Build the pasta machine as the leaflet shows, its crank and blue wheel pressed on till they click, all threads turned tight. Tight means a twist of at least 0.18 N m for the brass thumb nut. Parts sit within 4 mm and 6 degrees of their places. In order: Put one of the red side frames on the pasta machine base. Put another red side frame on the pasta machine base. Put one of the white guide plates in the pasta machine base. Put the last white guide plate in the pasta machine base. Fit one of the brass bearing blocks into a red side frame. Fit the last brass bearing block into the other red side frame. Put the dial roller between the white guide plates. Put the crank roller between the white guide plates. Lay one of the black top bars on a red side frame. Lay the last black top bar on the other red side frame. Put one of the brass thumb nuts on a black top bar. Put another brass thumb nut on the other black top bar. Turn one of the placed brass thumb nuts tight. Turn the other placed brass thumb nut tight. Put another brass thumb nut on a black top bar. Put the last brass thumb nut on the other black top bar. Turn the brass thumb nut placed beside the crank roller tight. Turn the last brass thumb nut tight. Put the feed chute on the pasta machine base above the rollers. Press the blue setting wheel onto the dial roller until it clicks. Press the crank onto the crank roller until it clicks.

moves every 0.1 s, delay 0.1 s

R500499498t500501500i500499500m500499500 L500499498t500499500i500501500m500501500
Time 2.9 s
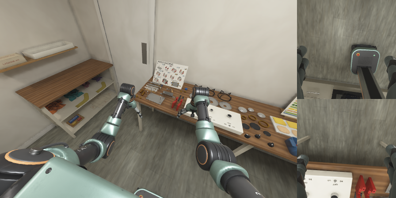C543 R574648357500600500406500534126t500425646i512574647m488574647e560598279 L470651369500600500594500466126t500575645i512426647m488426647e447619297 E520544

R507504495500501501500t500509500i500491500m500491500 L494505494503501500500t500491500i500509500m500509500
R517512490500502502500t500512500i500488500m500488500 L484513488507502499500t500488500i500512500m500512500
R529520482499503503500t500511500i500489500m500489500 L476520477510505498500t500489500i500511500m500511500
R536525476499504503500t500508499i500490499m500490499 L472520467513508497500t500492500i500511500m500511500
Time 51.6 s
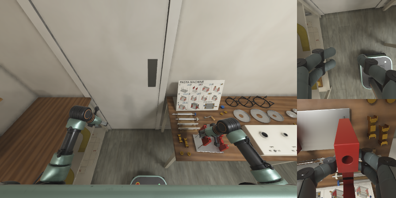C549 R597671317497599517400496506009t500487644i512513646m488513646e612612228 L419659332500597524599504484036t500527646i512474647m488474647e409623242 E500549

R500519499
R499522498
R499523498
R499524499
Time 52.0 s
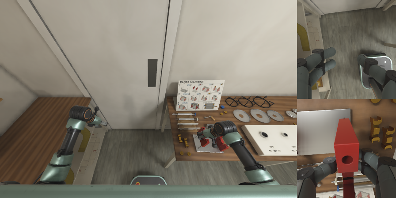C549 R597681317497599517400496506009t500487644i512513646m488513646e606616228 L419659332500597524599504484036t500527646i512474647m488474647e409623242 E500549

R500524499
R500524499
R500523499
R499518499
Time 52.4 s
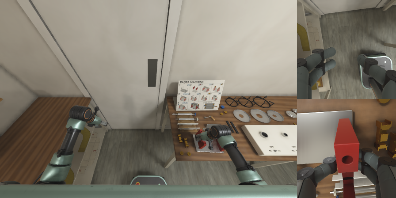C549 R597692317497599517400496505009t500487644i512513646m488513646e600620229 L419659332500597524599504484036t500527646i512474647m488474647e409623242 E500549

R500512498
R500506499
R500503499
hold
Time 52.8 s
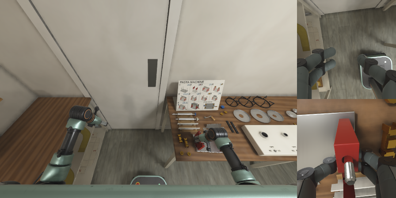C549 R597696317497599517400496505009t500487644i512513646m488513646e598621229 L419659332500597524599504484036t500527646i512474647m488474647e409623242 E500549

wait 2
R500500499t500516493i500485493m500486494
Rt500500501i500499500m500499500
Rt500498500i500501500m500501500
R500500498t500498500i500502500m500502500
Rt500497499i500503499m500503499
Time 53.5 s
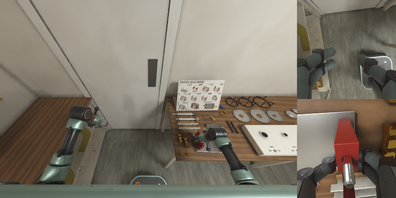C549 R598696317497599517400496506014t500484645i512515646m488515646e598621229 L419659332500597524599504484036t500527646i512474647m488474647e410623242 E500549

Rt500496500i500505500m500505500
Rt500495500i500505500
Rt500496501
Rm500502501
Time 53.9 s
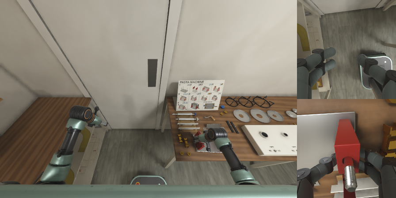C549 R597697317497599517400496506023t500479645i512520646m488520646e598621229 L419659332500597524599504484036t500527646i512474647m488474647e409623242 E500549

hold
hold
R500488499
R499474500501501500500
R498461506501506502500
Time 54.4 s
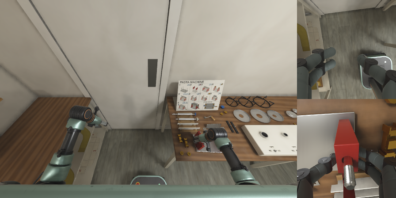C549 R597693317497599517400496506025t500478645i512521646m488521647e600620228 L419659332500597524599504484036t500527646i512474647m488474647e409623242 E500549

R495454513501513504500
R491450521501521506500
R488453525502527508500
R487458527502530509500
